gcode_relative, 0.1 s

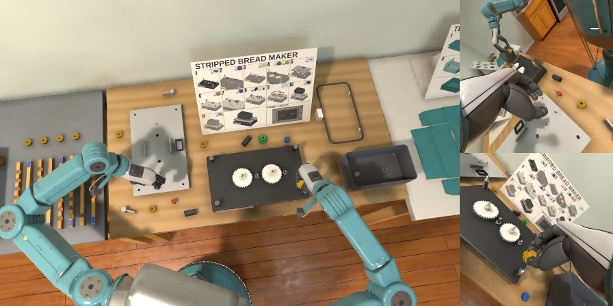R 543 -235 154, 0 0 -100, 89 45 0, 9, tips 15 33 125, 25 58 126, 6 57 125. L 422 241 142, 0 0 -100, -14 99 0, 26, tips 15 -27 124, 24 -67 126, 7 -68 125. Base. Camera 247 -74 1195, 31 8 -95, 25 -97 0

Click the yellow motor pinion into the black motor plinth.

T1 G91 G1 X11.5 Y11.5 Z-9.1 A0.0 B0.0 C-1.0 S0.0
T2 G91 G1 X0.0 Y0.0 Z0.0 A0.0 B0.0 C0.0 S25.5
